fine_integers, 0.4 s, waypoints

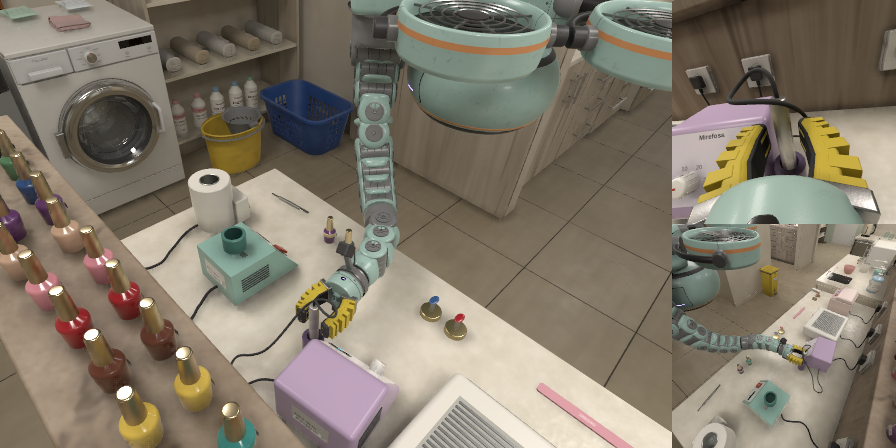R 362 538 100, 58 82 0, 82 -58 0, 33. Camera 354 1017 732, -3 -76 -65, -100 0 5
36155,53850,10024,-16499,-8527,-16422,3320

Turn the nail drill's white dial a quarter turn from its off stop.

35929,53516,9976,-16499,-8525,-16421,4183
